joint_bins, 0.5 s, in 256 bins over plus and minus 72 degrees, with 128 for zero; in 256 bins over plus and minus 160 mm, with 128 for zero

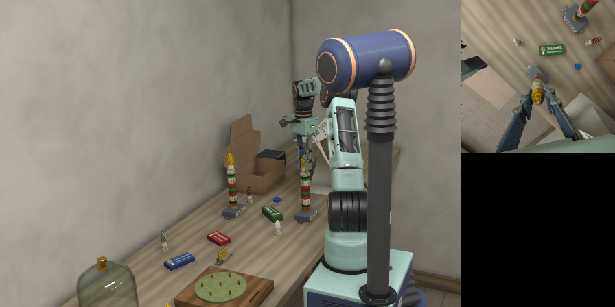R joints 69 38 20 68 -12 76 69, 345 -500 220, 1 1 -100, 87 -49 0, 27. Torso joints 313. Base. Camera -340 1251 891, 47 -83 -31, -88 -47 -7

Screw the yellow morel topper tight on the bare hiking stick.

116 126 107 129 141 126 220 33 128 128 128 128
